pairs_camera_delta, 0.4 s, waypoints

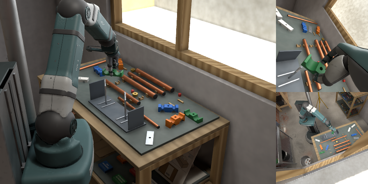R -118 -96 1558, -2 88 48, 26 -46 85, 14, tips 15 27 124, 15 67 125, 6 45 62. Base. Camera 853, -1 -88 -47

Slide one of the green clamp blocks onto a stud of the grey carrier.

position x=-37 y=+3 z=+8 rotation rx=+0.0 ry=-2.6 rz=-1.4 grip=-14 thumb thumb_x=+1 thumb_y=+10 thumb_z=-2 index index_x=+1 index_y=-9 index_z=-2 middle middle_x=+0 middle_y=+0 middle_z=+0 | base forward=+0 left=+0 turn_left=+0.0
